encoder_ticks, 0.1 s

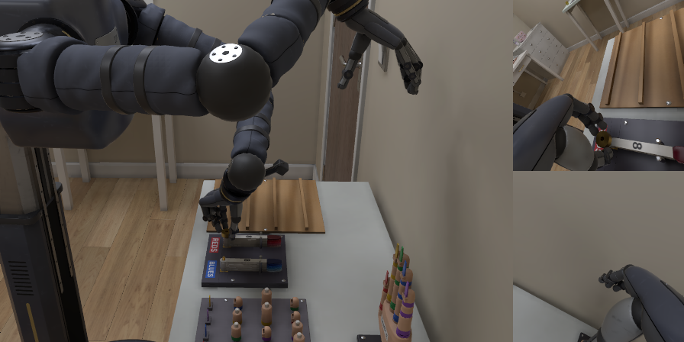R joints 93 21 -70 90 -122 95 -119, 608 -51 425, 0 0 -100, 100 0 0, 96, tips 15 -12 123, 21 106 124, 4 106 125, -13 107 122, -28 104 102. L joints 66 5 -106 90 88 -102 -140, 324 33 50, 0 0 -100, 63 -78 0, 26, tips 15 -26 125, 24 -67 126, 6 -66 125, -10 -43 56, -22 -42 51. Torso joints 770. Camera 449 -951 699, -5 89 -45, 100 6 0
3104,2292,1255,3071,664,3133,696,96,15,-12,123,21,106,124,4,106,125,-13,107,122,-28,104,102,2800,2109,836,3074,3054,893,454,26,15,-26,125,24,-67,126,6,-66,125,-10,-43,56,-22,-42,51,770

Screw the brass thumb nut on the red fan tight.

3104,2292,1255,3072,663,3133,697,96,15,-12,123,21,106,124,4,106,125,-13,107,122,-28,104,102,2763,2178,911,3057,3117,959,646,28,15,-25,125,24,-69,126,6,-68,125,-10,-42,59,-22,-41,53,771
